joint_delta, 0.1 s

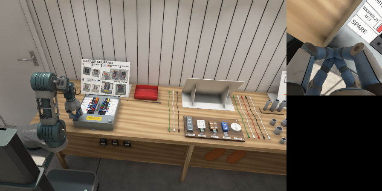R joints 107 -111 13 128 0 40 102, 312 -139 894, -1 0 -100, -15 -99 0, 3, tips 0 -11 155, 11 0 155, 0 11 155, -11 0 155. Torso joints 595. Base. Camera -635 -696 1939, 76 6 -65, 9 -100 1

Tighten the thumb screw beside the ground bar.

R499501509501500488501497t500517488i472500480m500472479r529500479 B500500500
